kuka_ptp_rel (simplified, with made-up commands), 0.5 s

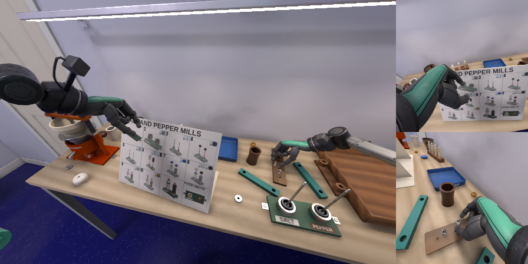R joints 83 44 -98 53 139 -58 -42, 583 -235 38, -31 34 -89, 76 65 -1, 14, tips 15 26 124, 15 67 126, 7 43 75, -10 40 66, -22 39 59. L joints 80 106 -60 135 95 -54 53, 399 284 276, 9 -46 -89, -98 -18 0, 14, tips 15 -26 124, 15 -67 126, 6 -43 74, -10 -40 66, -22 -39 60. Torso joints 288. Base. Camera 122 19 507, 77 19 -61, 22 -98 -2

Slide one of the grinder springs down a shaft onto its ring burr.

R: PTP_REL {A1 -0.65, A2 -0.08, A3 0.25, A4 -0.13, A5 -0.03, A6 0.29, A7 -0.39}
R: GRIP(11.2)
R: SET_index({index_x -0.5, index_y -6.1, index_z 0.3})
L: PTP_REL {A1 0.00, A2 -0.05, A3 0.04, A4 0.02, A5 -0.04, A6 -0.05, A7 0.07}
L: GRIP(13.3)
